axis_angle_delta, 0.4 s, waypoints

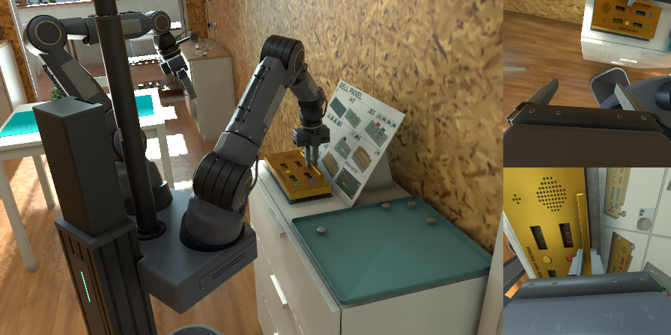R 551 -107 866, 0 0 -100, 82 -58 0, 13. L 336 212 1123, 27 -15 -95, -50 -86 0, 110. Base. Camera -556 -875 1493, 66 62 -43, 66 -75 -7

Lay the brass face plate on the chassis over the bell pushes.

right position: 0.0 0.0 -0.8; rotation: 0.61 -0.04 0.79 0.6; gripper: 0.0
left position: 0.0 -0.1 0.0
base: 0.0 0.0 0.1
